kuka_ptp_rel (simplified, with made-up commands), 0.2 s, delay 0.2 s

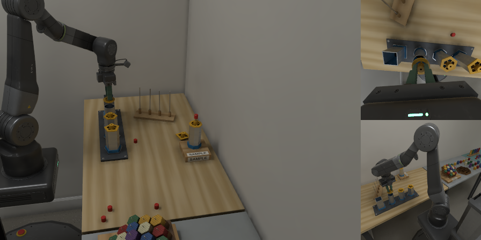R joints -45 23 95 0 62 34, 401 249 969, 0 0 -100, 19 -98 0, 17. Torso joints 410. Base. Camera 391 -1177 1672, 20 84 -50, 98 -21 4

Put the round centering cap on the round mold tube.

PTP_REL {A1 0.03, A2 0.10, A3 0.07, A4 0.00, A5 -0.17, A6 -0.03}
GRIP(7.6)
